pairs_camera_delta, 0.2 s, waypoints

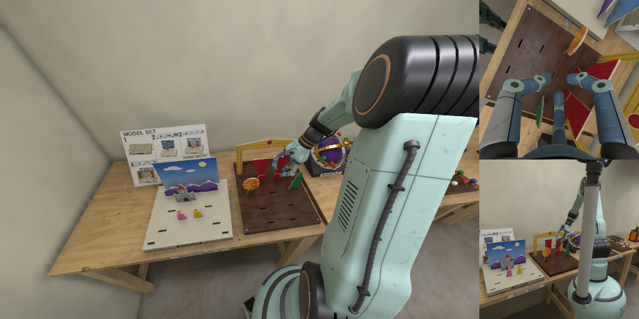R 175 46 678, -42 68 60, -14 -70 70, 29, tips 0 -23 147, 20 11 147, -20 11 146. Base. Camera 700, 0 -71 -70

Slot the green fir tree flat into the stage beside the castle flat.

position x=+52 y=-14 z=+10 rotation rx=+0.0 ry=-1.4 rz=+1.3 grip=+1 thumb thumb_x=+0 thumb_y=+0 thumb_z=+0 index index_x=+0 index_y=+1 index_z=+0 middle middle_x=+0 middle_y=+0 middle_z=+0 | base forward=+0 left=+0 turn_left=+0.0
